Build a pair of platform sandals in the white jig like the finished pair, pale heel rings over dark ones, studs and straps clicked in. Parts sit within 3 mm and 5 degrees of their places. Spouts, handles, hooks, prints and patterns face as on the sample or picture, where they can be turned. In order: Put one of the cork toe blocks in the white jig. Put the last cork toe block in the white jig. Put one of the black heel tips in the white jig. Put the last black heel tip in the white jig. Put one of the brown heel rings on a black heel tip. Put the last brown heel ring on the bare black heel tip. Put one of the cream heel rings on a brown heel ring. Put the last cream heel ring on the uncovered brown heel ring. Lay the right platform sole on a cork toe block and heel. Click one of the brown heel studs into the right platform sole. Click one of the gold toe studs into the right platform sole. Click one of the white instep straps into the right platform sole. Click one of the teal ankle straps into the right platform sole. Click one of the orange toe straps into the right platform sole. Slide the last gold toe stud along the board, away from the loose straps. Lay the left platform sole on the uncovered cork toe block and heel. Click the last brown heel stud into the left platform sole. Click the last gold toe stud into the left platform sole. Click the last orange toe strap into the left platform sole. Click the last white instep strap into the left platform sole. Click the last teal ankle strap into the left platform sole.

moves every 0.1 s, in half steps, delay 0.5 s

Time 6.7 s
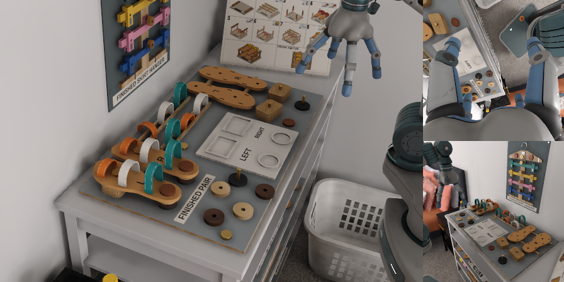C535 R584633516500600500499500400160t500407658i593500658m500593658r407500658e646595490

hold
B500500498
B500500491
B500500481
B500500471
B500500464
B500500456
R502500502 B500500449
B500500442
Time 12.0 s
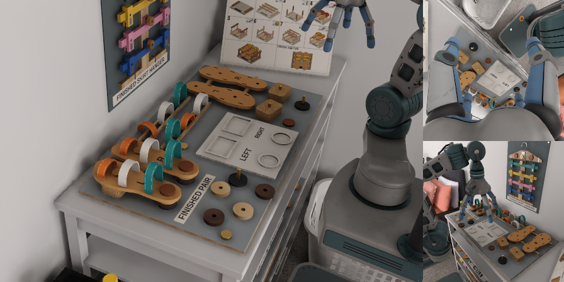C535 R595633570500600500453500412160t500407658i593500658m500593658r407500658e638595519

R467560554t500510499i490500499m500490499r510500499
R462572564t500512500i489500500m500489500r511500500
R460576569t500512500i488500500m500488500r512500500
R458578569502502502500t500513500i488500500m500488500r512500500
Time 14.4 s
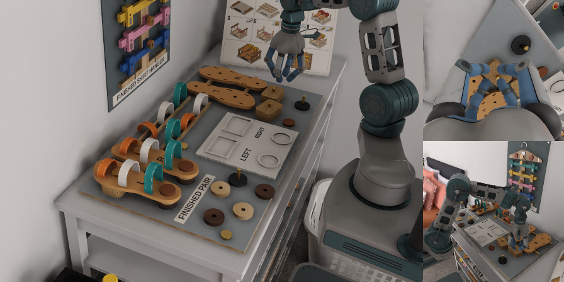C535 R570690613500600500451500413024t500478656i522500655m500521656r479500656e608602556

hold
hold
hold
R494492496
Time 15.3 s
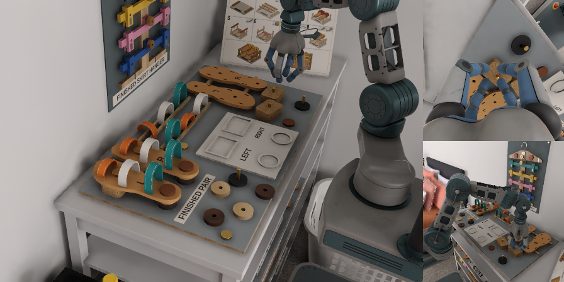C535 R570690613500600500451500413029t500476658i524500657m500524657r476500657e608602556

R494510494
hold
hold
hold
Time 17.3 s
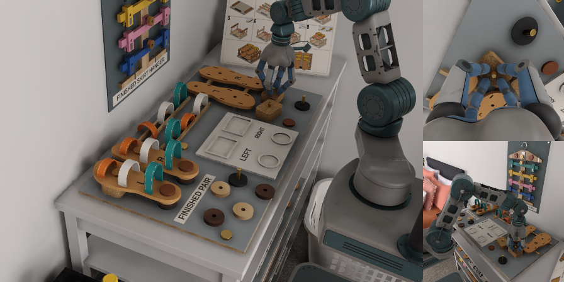C535 R563699608500600500451500413029t500476658i524500657m500524657r476500657e603603556

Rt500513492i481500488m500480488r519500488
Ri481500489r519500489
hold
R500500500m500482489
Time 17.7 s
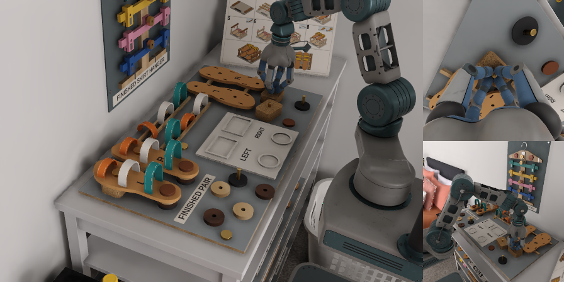C535 R563699608500600500451500413008t500487657i515500657m500514657r487500657e603603556

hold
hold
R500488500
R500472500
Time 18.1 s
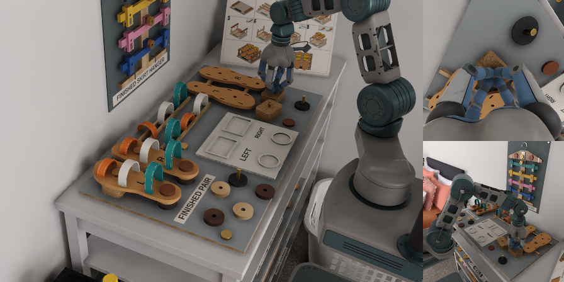C535 R563699608500600500451500413004t500488656i513500656m500511656r490500655e603603557

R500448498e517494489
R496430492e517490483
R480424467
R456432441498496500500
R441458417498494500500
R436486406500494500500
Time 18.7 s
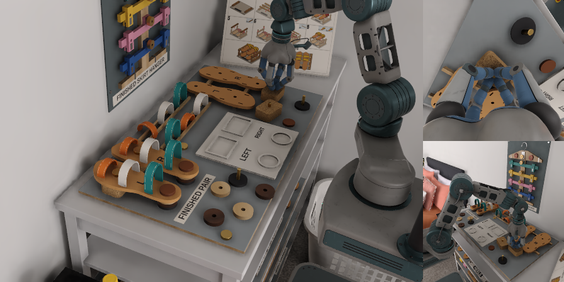C535 R563695608500600500451500413004t500489655i513500656m500511656r490500655e604603556

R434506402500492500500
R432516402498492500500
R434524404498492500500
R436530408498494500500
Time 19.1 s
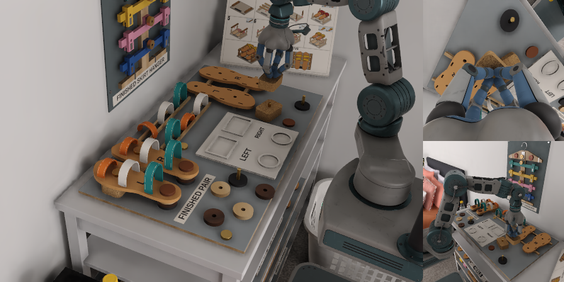C535 R555680597500600500453500412004t500489655i513500656m500511656r490500655e605599547

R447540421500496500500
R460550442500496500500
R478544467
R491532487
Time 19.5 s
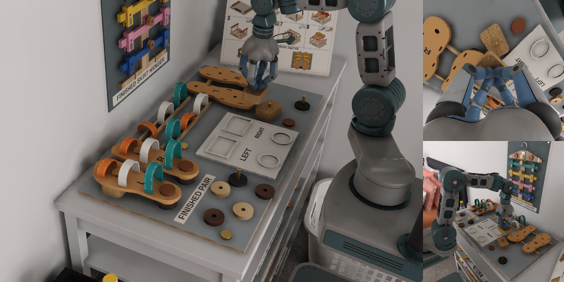C535 R542682578500600500457500410004t500489655i513500656m500511656r490500655e602597542

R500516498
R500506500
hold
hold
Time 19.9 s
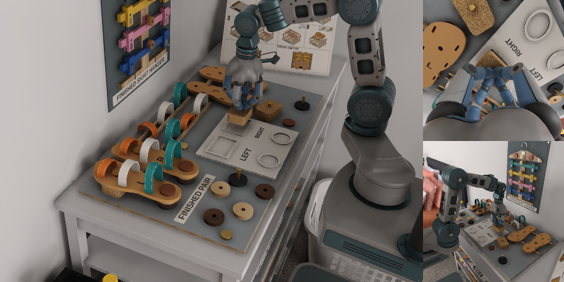C535 R532691563500600500460500408004t500489655i513500656m500511656r490500655e594598538

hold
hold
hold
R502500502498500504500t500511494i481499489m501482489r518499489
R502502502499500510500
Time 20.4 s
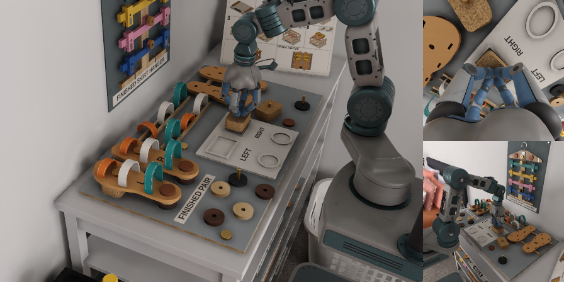C535 R532694562500600500460500408004t500489655i513500656m500511656r490500655e592598538

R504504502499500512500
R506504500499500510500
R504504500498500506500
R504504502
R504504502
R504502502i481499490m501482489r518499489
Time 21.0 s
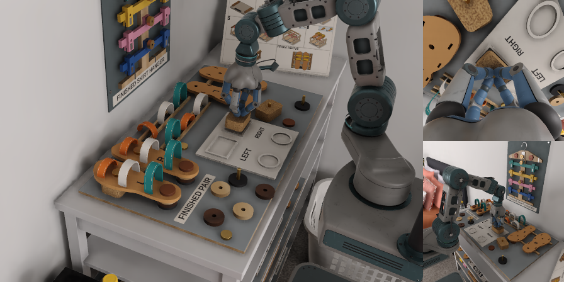C535 R532695563497600499460498408004t500489655i513500656m500511656r490500655e594598539

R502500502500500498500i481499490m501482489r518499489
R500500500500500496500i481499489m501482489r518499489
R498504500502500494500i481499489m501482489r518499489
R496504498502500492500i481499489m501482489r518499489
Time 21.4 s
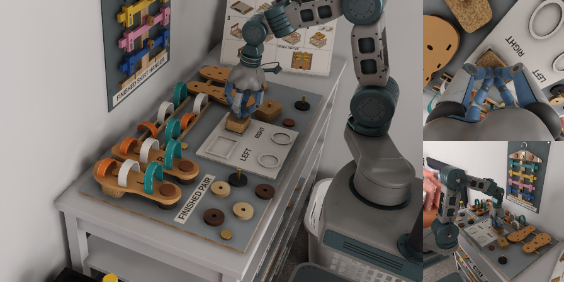C535 R532696563492600498460495408004t500489655i513500656m500511656r490500655e597597539

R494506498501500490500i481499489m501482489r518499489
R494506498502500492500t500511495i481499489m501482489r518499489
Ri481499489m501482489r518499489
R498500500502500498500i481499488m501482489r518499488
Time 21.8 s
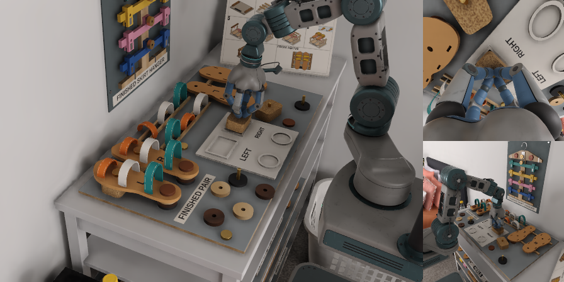C535 R533696563493600498460496408004t500488656i513500656m500512656r490500655e596598539

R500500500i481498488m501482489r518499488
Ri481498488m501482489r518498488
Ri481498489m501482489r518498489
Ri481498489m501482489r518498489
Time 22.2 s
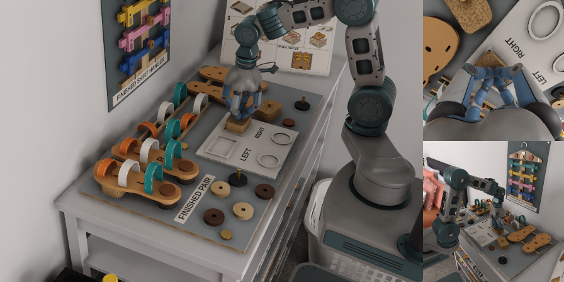C535 R532697563499600499460499408004t500489656i513500656m500511656r490500655e592598539

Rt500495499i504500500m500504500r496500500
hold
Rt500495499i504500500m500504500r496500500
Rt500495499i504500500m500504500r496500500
